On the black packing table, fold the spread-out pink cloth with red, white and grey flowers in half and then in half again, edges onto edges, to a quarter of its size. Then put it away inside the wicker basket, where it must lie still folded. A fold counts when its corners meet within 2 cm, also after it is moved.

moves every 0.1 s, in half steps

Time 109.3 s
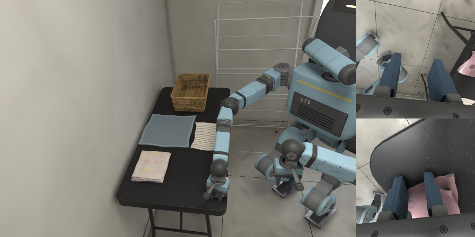C537 R522759435493599492410498544026e552699535 L585709413501600500402501518040e677685379

R496504502500500500509
R494504504
R494504504500500500513
R494504504
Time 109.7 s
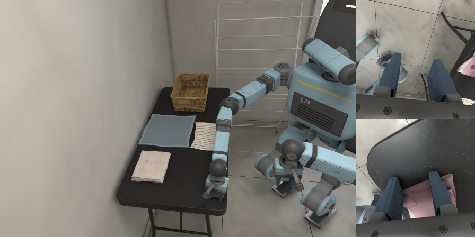C537 R521759436493599492410498544039e552699535 L585709413501600500402501518040e677685379

hold
R496504502
hold
hold
hold
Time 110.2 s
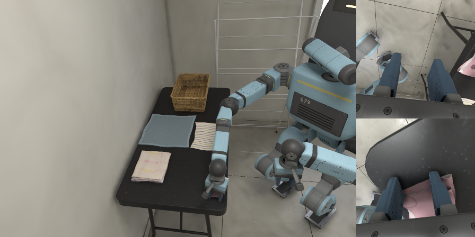C537 R521759436494599492410498544039e552699535 L585709413501600500402501518040e677685379

R498498502
R498492500
R496486494
R499478488500500500508
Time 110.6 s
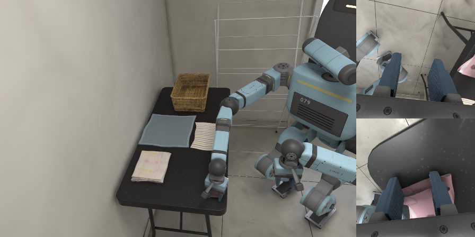C537 R520756435493599492410498544040e552698535 L585709412501600500402501518040e677685379

R499470492500494500500
R500464498500488500523
R502464504500480498500
R505466508502474494500
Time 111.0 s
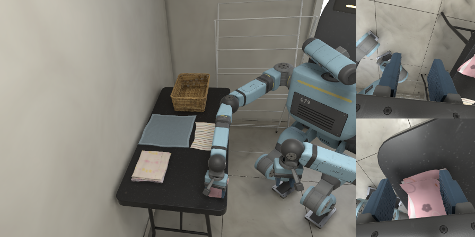C537 R521749435496600491406499533064e552695535 L585709412501600500402501518040e677685379

R504480506
R500494502500496498500
hold
hold
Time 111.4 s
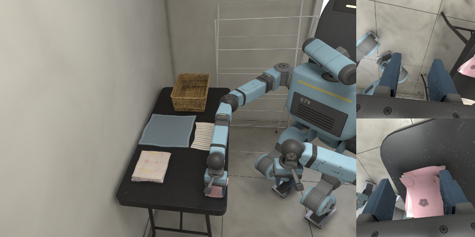C537 R521747436498600492404500529064e551694535 L585709412501600500402501518040e677685379

R500512526504500498496
R500522552508502499492
R500530558510502497500
R500532548510502497500
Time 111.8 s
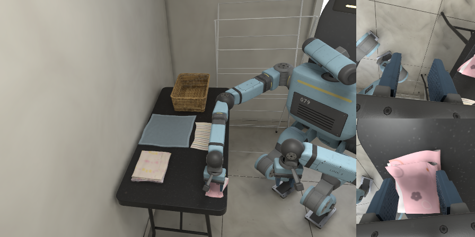C537 R521752446499600498405500530056e547695542 L585709413501600500402501518040e677685379

R502534530
R501532514502500498500
R502528504502500498500
R500522500
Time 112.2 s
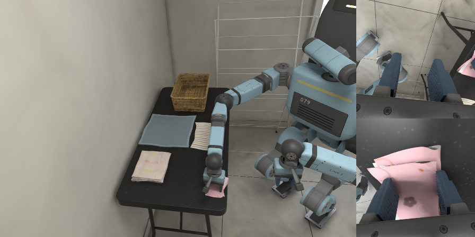C537 R521759449500600500405500530056e546698545 L585709413501600500402501518040e677685379

R500512500
hold
hold
R504506498500500500490
R508506497500500500490
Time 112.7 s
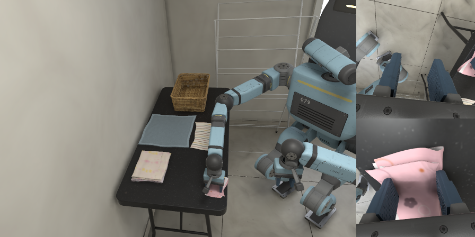C537 R521759449500600500405500530055e546699545 L585709413501600500402501518040e677685379

R512506497500500500490
R512506497502500500490
R510506497502500500490
R510506497500500500490
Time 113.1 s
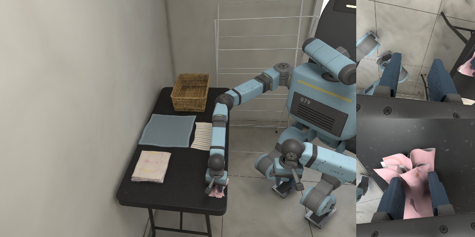C537 R524759448500600500405500530035e547699544 L585709413501600500402501518040e677685379

R512506497500500500490
R510506497500500500490
R512506495500500500490
R510506497500500500492
